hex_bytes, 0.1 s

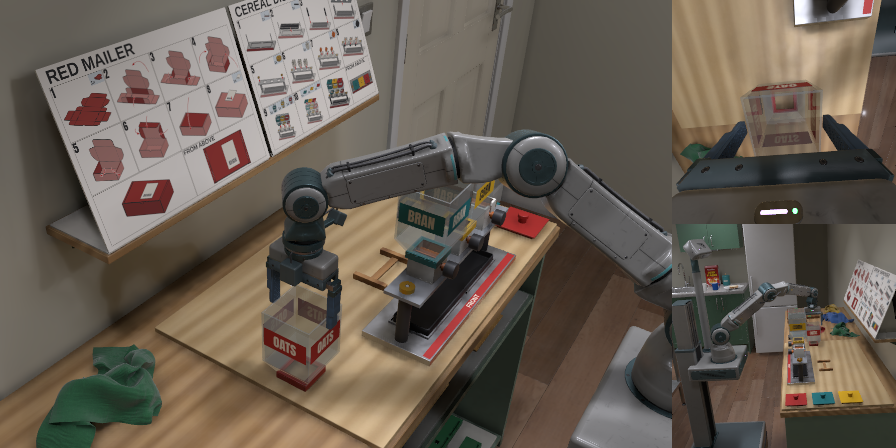R -28 800 989, 0 100 0, 83 0 -55, 110. Base. Camera 967, 2 54 84, 100 -4 0

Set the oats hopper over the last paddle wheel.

7FE7FF85A800800800008800800800
